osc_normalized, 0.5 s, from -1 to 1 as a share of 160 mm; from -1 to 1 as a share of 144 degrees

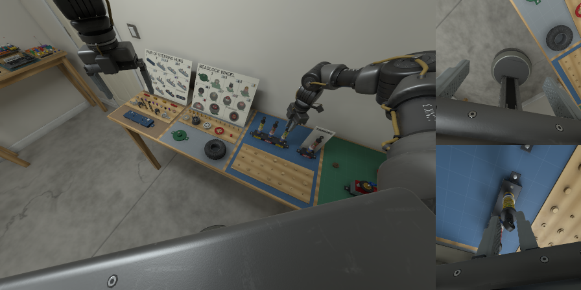R 562 -492 147, 0 0 -100, -100 9 0, 24. L 550 169 460, 0 0 -100, 0 -100 0, 110. Base. Camera 121 -14 722, 57 -11 -81, -20 -98 0

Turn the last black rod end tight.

[-0.002, 0.001, 0.000, 0.001, 0.000, 0.418, 0.57, 0.000, 0.000, 0.000, 0.000, 0.000, 0.000, -1.00, 0.000, 0.000, 0.000]
